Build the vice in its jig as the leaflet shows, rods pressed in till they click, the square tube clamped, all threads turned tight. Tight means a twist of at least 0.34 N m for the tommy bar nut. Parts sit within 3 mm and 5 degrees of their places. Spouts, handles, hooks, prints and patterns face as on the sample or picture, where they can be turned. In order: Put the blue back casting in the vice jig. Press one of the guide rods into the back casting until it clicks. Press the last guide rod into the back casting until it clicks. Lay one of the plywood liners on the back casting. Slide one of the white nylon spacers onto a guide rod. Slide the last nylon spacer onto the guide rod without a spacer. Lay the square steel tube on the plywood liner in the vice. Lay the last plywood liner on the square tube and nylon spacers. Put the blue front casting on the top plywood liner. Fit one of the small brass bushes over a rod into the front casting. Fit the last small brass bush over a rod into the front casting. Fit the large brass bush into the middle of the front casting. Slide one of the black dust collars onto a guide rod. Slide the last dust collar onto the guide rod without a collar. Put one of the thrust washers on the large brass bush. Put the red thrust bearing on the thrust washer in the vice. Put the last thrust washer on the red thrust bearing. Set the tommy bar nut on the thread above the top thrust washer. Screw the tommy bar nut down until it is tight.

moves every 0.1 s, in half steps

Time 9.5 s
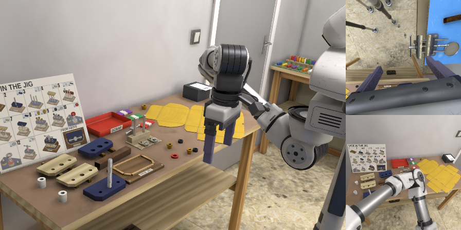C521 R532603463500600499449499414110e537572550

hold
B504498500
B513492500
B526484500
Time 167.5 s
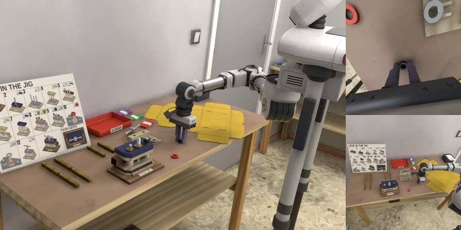C521 R519678631500600500424499565020e597611677

hold
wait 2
R500484500
R499466496
R490444484
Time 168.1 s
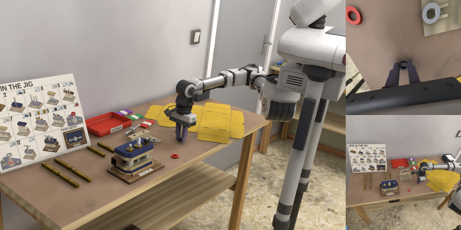C521 R519675631499600500424499565020e597609677

R480432469
R466434447
R452446428
R444456416
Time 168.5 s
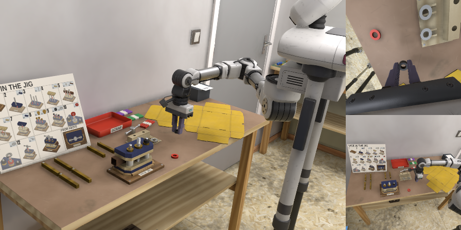C521 R513662621499600500424499565020e586602674

R442460410e393482464
R441462409
R442464410
R442464410
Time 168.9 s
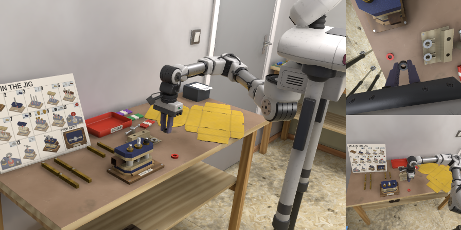C521 R502654604500600500424500565020e564597666

R442464410
R440462411
R442464410
R442464410
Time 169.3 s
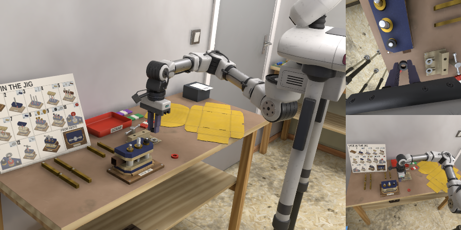C521 R488646583500600500424500565020e546592653

R442464410
R440464411
R443472412
R452500426
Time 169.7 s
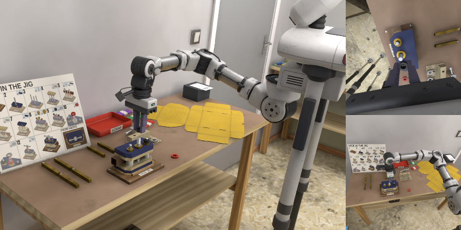C521 R476639565500600500424500565020e532589635

R462528443
R478542470
R491536486
R499520498
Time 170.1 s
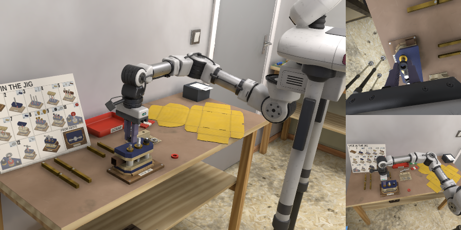C521 R471645557500600500424500565020e527592628

R500506500
hold
hold
R500502500
R500508500
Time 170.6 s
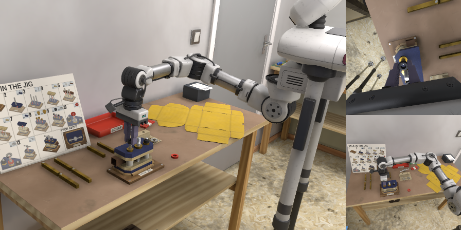C521 R471646557499600500424500565020e527592628

R500512500
R500512500
R500512500
R500512500
